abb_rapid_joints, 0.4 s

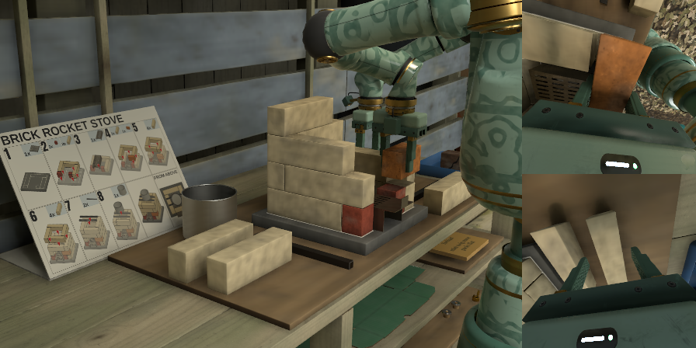R joints 80 33 -111 58 -103 70 5, 547 -310 102, 0 1 -100, 0 -100 -1, 76. L joints 81 2 -108 98 -131 87 -16, 329 -50 156, 0 0 -100, -100 0 0, 49. Torso joints 426. Base. Camera -297 1232 528, 60 -75 -27, -78 -62 0
T_ROB_R: MoveAbsJ [80.3,33.4,-111.4,57.9,-103.1,70.4,5.3], vmax, fine, tool0;
T_ROB_R: g_MoveTo 75.8;
T_ROB_L: MoveAbsJ [81.5,2.2,-108.1,97.6,-130.6,87.4,-15.9], vmax, fine, tool0;
T_ROB_L: g_MoveTo 48.8;
Set_torso [426.0];
Set_base [0.0,0.0,0.0];

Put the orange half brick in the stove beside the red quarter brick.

T_ROB_R: MoveAbsJ [77.2,35.3,-111.7,61.4,-104.8,66.2,9.5], vmax, fine, tool0;
T_ROB_L: MoveAbsJ [80.1,2.0,-108.8,94.8,-130.7,85.8,-17.3], vmax, fine, tool0;
T_ROB_L: g_MoveTo 38.8;
